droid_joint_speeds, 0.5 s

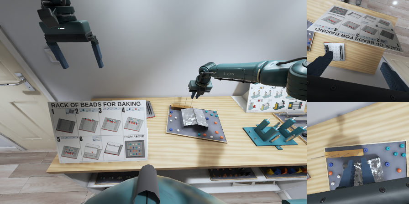R joints 100 32 -124 64 -80 56 36, 641 -282 152, 29 -4 -96, -10 -100 1, 16. L joints 133 35 -117 79 -57 97 -142, 496 224 423, 0 0 -100, 0 100 0, 110. Torso joints 487. Base. Camera 113 -4 573, 76 -3 -65, -4 -100 0

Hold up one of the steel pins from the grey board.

[-0.11, -0.07, 0.03, -0.17, 0.03, -0.04, -0.09, 0.85, 0.00, 0.00, 0.00, 0.00, 0.00, 0.00, 0.00, 0.00, 0.000, 0.000, 0.000, 0.000]
